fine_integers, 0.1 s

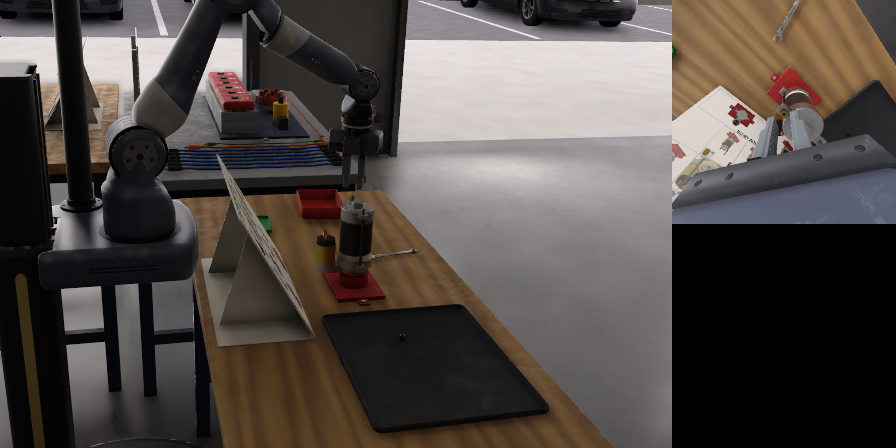R 526 45 235, -1 0 -100, 85 -52 -1, 20. Base. Camera 40 -1538 783, 26 90 -36, 97 -26 4
52648,4465,23538,-27317,-15354,62,2030,0,0,0

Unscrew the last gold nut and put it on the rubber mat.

52604,4509,21670,-27311,-15358,86,2030,4,4,2
